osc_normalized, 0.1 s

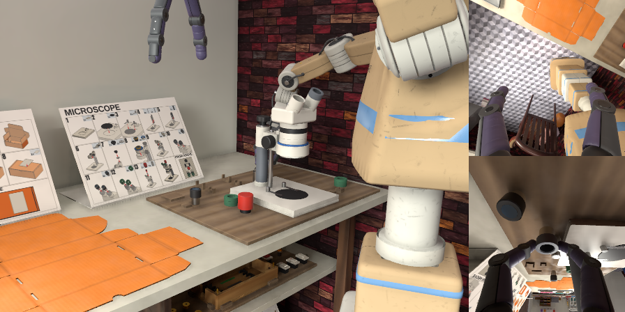R 450 -508 70, 21 38 -90, -88 48 0, 31, tips 0 -24 146, 0 24 146. L 351 289 438, 0 0 -100, 0 -100 0, 126, tips 0 75 146, 0 -74 147. Base. Camera 47 904 452, 33 -91 -24, -94 -34 1

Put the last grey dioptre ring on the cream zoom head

[0.015, 0.032, 0.135, -0.021, -0.009, 0.038, 0.74, 0.000, 0.000, 0.000, 0.000, 0.000, 0.000, 0.000, 0.000, 0.000, 0.000, 0.000, 0.000, -1.00, 0.000, 0.000, 0.000, 0.000, 0.000, 0.000, 0.000, 0.000, 0.000]
